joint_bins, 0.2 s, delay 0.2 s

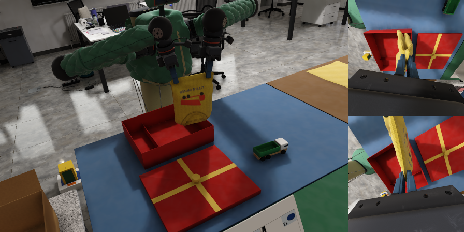R joints 111 67 -89 103 -73 99 -24, 718 -435 332, 7 15 -99, 90 -44 -1, 7. L joints 112 -3 -93 66 -62 88 133, 778 -314 332, -7 -14 -99, 90 -44 0, 7. Torso joints 566. Camera 1487 -993 761, -70 48 -53, 62 78 -10

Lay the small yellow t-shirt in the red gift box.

126 129 129 123 128 130 112 17 128 126 127 128 128 124 139 11 128
